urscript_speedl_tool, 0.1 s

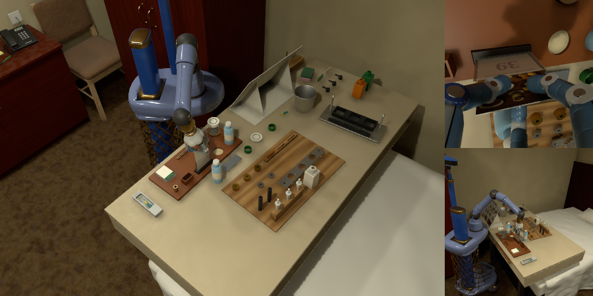R -164 1328 1192, 21 97 15, 93 -25 27, 21, tips 0 -18 146, 15 9 146, -16 9 146. Base. Camera 2332, -4 74 67, 100 5 0

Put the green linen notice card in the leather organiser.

speedl(in_tool([0.015, 0.025, -0.073, 0.00, 0.00, 0.00]), a=5)
rq_move(218)
set_thumb([0.000, 0.000, 0.000])
set_index([0.014, 0.007, 0.004])
set_middle([0.000, 0.000, 0.000])
set_base([0.000, 0.000, 0.00])
